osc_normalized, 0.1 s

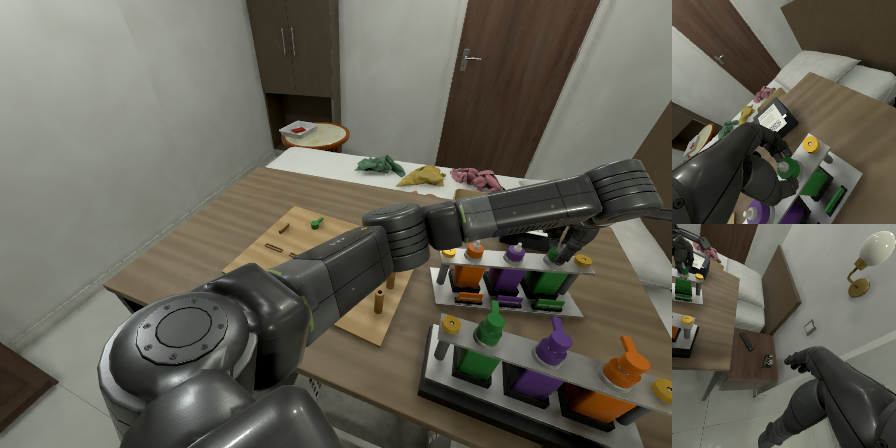R 366 -338 1189, 0 0 -100, 100 0 0, 96, tips 15 -12 123, 21 106 124, 4 106 125, -13 107 122, -28 104 102. L 662 139 984, 0 0 -100, -91 -41 0, 27, tips 16 -25 125, 24 -67 125, 6 -66 126, -10 -41 66, -21 -39 59. Base. Head 54 37. Camera 64 66 1396, 44 65 -62, 81 -59 -4

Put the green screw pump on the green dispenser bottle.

[-0.001, 0.004, 0.002, 0.000, 0.000, 0.000, -1.00, 0.000, 0.000, 0.000, 0.000, 0.000, 0.000, 0.000, 0.000, 0.000, 0.000, 0.000, 0.000, 0.000, 0.000, 0.000, -0.007, 0.002, 0.002, -0.013, 0.002, -0.320, 0.76, -0.002, -0.007, 0.000, 0.000, 0.000, 0.000, 0.000, 0.000, 0.000, 0.000, 0.000, -0.006, 0.000, 0.000, 0.000, 0.000, 0.000, 0.000, 0.000, 0.000]
